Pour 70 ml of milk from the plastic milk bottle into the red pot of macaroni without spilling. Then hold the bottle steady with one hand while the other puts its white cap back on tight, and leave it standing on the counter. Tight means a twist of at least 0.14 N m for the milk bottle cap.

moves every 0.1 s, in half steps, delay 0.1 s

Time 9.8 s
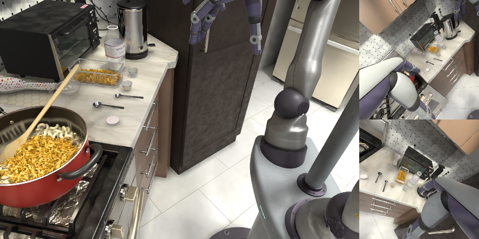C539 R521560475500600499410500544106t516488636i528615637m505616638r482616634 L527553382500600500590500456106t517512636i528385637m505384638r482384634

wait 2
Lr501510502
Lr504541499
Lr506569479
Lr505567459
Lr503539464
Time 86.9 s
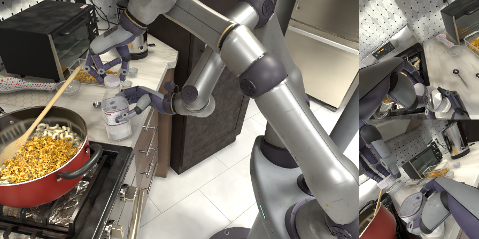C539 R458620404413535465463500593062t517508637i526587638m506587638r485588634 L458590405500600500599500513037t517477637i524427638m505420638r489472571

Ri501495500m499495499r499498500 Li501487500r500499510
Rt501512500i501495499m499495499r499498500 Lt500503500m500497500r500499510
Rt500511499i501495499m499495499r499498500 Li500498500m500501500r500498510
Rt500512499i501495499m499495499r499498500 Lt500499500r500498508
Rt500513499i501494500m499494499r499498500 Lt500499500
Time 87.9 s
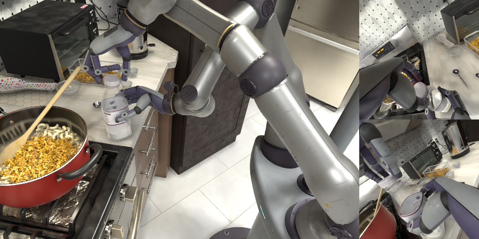C539 R458620404413535465463500593062t518508637i526587638m506587638r485587634 L458590405500600501599500513048t516481637i525416638m505417638r489470588

Ri501496499m499496499r499499500
Rt500512499i501496499m499495499r499498500
Rt500513499i501495499m499495499r499498500
Rt500514500i501494500m499494499r499498500
Rt500514500i501494500m499494499r499498500
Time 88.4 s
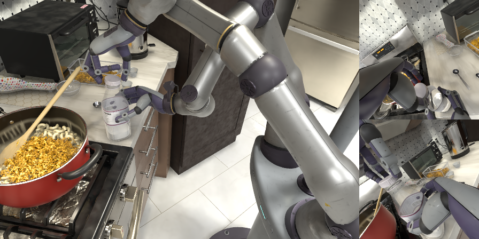C539 R458620404413535465463500593062t517508637i526587638m506587638r485588634 L458590405500600501599500513048t516481637i525416638m506417638r489470588

Rt500513500i501495500m499495499r499498500
Rt500512499i501495499m499495499r499498500
Ri501495499m499495499r499498500
Ri501495500m499495499r499498500
Ri501496500m499495499r499498499
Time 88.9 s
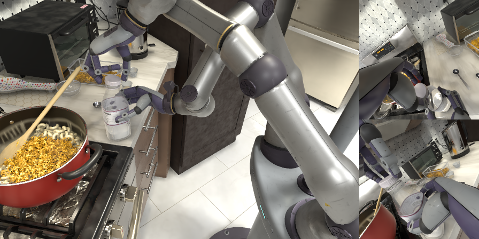C539 R458620404413535465463500593062t517509637i526587638m505587638r485588634 L458590405500600501599500513048t516481637i525416638m505417638r489470588

Rt500511500i501496500m499495499r499498499
Rt500510500i501496500m499495499r499498500
Rt500509500i501497500m499496499r499499500
Ri501497500m499496499r499499500
Rt500510500i501496499r499498500
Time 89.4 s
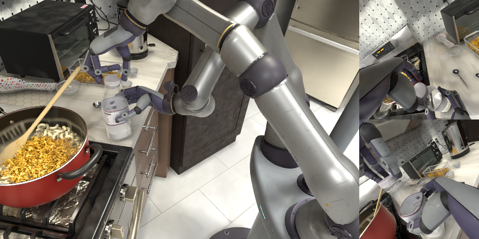C539 R458620404413535465463500593063t517508637i526587638m506587638r485588634 L458590405500600501599500513048t516481637i525416638m505417638r489470588

Rt500511500i501496499m499495499r499498500
Rt500512500i501495500m499495499r499498500
Rt500514500i501494500m499494499r499498500
Rt500515499i501493500m499494499r499498500
Ri501494499m499494499r499497500
